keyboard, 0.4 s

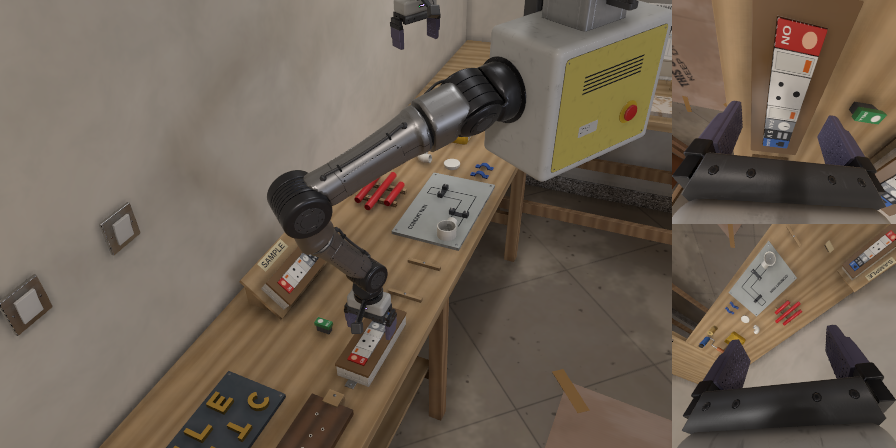R 148 578 1504, 0 100 0, -87 0 -50, 94. L -15 1121 1052, 0 100 0, -88 0 48, 94. Base. Camera 1208, -6 60 79, 100 9 0

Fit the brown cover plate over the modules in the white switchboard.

L> d1 r60
